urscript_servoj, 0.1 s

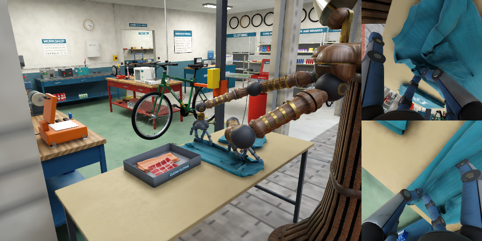R joints 18 75 -103 41 80 -70 -39, 898 -259 57, 7 -15 -99, 40 91 -11, 1, tips 0 -8 181, 116 0 177, 0 12 180, -116 0 177. L joints 41 66 -108 110 79 -63 -43, 503 -28 80, -18 -41 -89, 35 82 -45, 0, tips 0 6 179, 129 0 171, -1 -14 181, -116 0 177. Torso joints 423. Base. Camera 222 1490 789, 42 -86 -29, -90 -43 -3
servoj([0.3197, 1.3155, -1.8018, 0.7114, 1.3979, -1.2292, -0.6813]) # right
rq_move(254) # right
set_thumb([0.000, -0.008, 0.181]) # right
set_index([0.116, 0.000, 0.177]) # right
set_middle([0.000, 0.012, 0.180]) # right
set_ring([-0.116, 0.000, 0.177]) # right
servoj([0.7118, 1.1432, -1.8837, 1.9277, 1.3719, -1.0957, -0.7540]) # left
rq_move(255) # left
set_thumb([0.000, 0.006, 0.179]) # left
set_index([0.129, 0.000, 0.171]) # left
set_middle([-0.001, -0.014, 0.181]) # left
set_ring([-0.116, 0.000, 0.177]) # left
set_torso([0.423])
set_base([0.000, 0.000, 0.0000])

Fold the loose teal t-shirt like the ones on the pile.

servoj([0.2916, 1.3061, -1.7984, 0.6720, 1.3952, -1.2270, -0.6892]) # right
rq_move(255) # right
set_thumb([0.000, 0.026, 0.156]) # right
set_index([0.115, 0.000, 0.177]) # right
set_middle([0.000, -0.032, 0.144]) # right
set_ring([-0.115, 0.000, 0.177]) # right
servoj([0.7527, 1.1222, -1.8998, 1.8984, 1.3946, -1.0761, -0.8311]) # left
set_thumb([0.000, -0.025, 0.156]) # left
set_index([0.129, 0.000, 0.170]) # left
set_middle([0.000, 0.033, 0.143]) # left
set_ring([-0.115, 0.000, 0.177]) # left
